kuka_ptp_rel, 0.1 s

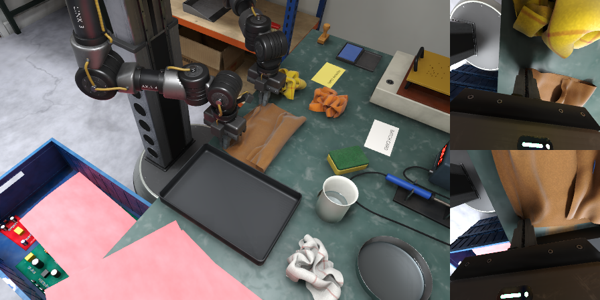R joints -10 6 -29 105 14 -94 -74, 306 -151 14, -1 0 -100, 100 -1 -1, 3. L joints -3 4 -42 99 10 -94 -58, 309 70 14, 0 0 -100, 100 -1 0, 3. Torso joints 865. Base. Camera 637 -634 741, -35 51 -79, 83 56 0

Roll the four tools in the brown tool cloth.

R: GRIP(3.2)
L: PTP_REL {A1 0.01, A2 -0.07, A3 0.11, A4 -0.01, A5 -0.03, A6 -0.08, A7 -0.09}
L: GRIP(4.4)
